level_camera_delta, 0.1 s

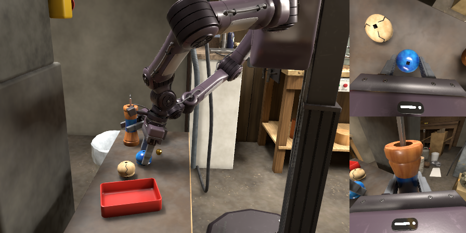R -168 402 1049, -81 17 -56, -57 0 82, 40. L -89 448 896, -28 96 -7, -25 0 97, 53. Base. Camera 1195, 1 32 95, 100 -3 0

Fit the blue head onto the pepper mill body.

R500500500500500500490 L500493500500500500490 B500500500
